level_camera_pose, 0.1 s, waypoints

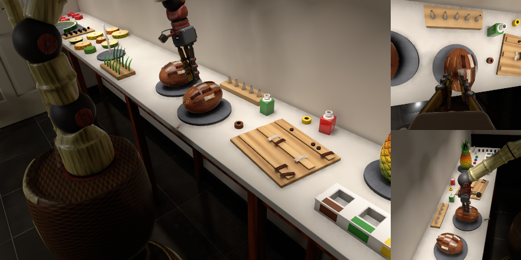R -59 510 1137, 15 98 -14, 57 -20 -80, 18. Base. Camera 1510, -6 55 83, 99 11 0
R485627534515598486557480420018 B500500500

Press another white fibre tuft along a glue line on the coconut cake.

R487624532516598486557479420022
